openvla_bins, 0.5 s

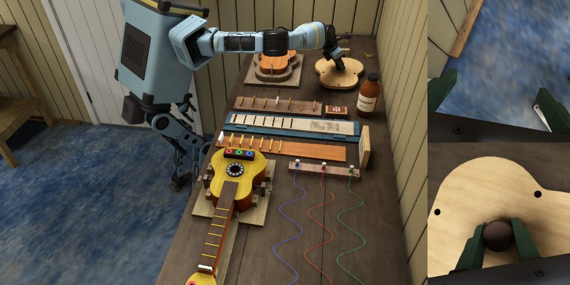R 598 -365 1665, 56 53 64, 25 62 -74, 35. L -141 -187 2435, 61 63 49, -12 68 -72, 110. Base. Camera 1825, -10 -74 -66

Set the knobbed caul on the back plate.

111 72 82 128 128 128 59 128 128 128 128 128 128 255 128 128 128
